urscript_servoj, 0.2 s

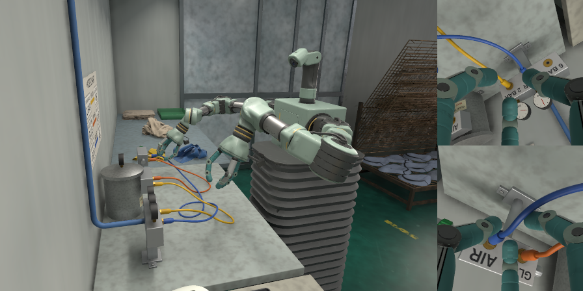R joints 86 65 -91 111 76 -72 -15, 584 -356 123, 62 0 -79, 0 100 0, 26, tips 0 -19 147, 23 12 147, -17 10 147. L joints 95 57 -75 129 -145 120 114, 482 272 234, 48 6 -88, 4 100 9, 31, tips 0 23 147, 21 -12 147, -21 -12 147. Torso joints 322. Base. Camera 729 1090 608, -28 -92 -29, -96 28 3
servoj([1.5007, 1.1348, -1.5962, 1.9395, 1.3238, -1.2542, -0.2608]) # right
rq_move(208) # right
set_thumb([0.000, -0.019, 0.147]) # right
set_index([0.023, 0.012, 0.147]) # right
set_middle([-0.017, 0.010, 0.147]) # right
servoj([1.6511, 1.0000, -1.3022, 2.2484, -2.5336, 2.0884, 1.9864]) # left
rq_move(199) # left
set_thumb([0.000, 0.023, 0.147]) # left
set_index([0.021, -0.012, 0.147]) # left
set_middle([-0.021, -0.012, 0.147]) # left
set_torso([0.322])
set_base([0.000, 0.000, 0.0000])

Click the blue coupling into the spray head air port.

servoj([1.5016, 1.1316, -1.5954, 1.9316, 1.3267, -1.2521, -0.2668]) # right
rq_move(226) # right
set_thumb([0.000, -0.013, 0.147]) # right
set_index([0.016, 0.009, 0.146]) # right
set_middle([-0.013, 0.008, 0.147]) # right
servoj([1.6510, 0.9999, -1.3022, 2.2473, -2.5335, 2.0879, 1.9860]) # left
rq_move(198) # left
set_thumb([0.000, 0.024, 0.147]) # left
set_base([0.000, 0.000, 0.0006])
